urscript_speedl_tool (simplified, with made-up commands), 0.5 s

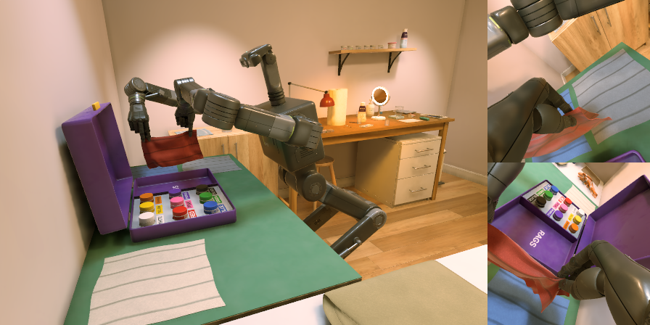R -413 253 1161, 0 100 0, 31 0 -95, 0, tips 17 39 125, 26 51 126, 4 49 125, -10 43 56, -22 42 51. L -239 252 1217, 0 100 0, 30 0 -95, 0, tips 12 -41 126, 16 -54 126, 7 -45 62, -10 -43 56, -22 -42 51. Base. Camera 440, -1 31 95, 100 4 0

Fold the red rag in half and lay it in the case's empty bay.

right: speedl(in_tool([0.000, 0.000, 0.000, 0.00, 0.00, 0.00]), a=5)
right: rq_move(255)
right: set_thumb([0.000, 0.000, 0.000])
right: set_index([0.000, 0.000, 0.000])
right: set_middle([0.000, 0.000, 0.000])
right: set_ring([0.000, 0.000, 0.000])
right: set_little([0.000, 0.000, 0.000])
left: speedl(in_tool([0.000, 0.000, 0.000, 0.00, 0.00, 0.00]), a=5)
left: rq_move(254)
left: set_thumb([0.000, 0.000, 0.000])
left: set_index([0.000, 0.000, 0.000])
left: set_middle([0.000, 0.000, 0.000])
left: set_ring([0.000, 0.000, 0.000])
left: set_little([0.000, 0.000, 0.000])
set_base([0.000, 0.000, 0.000])
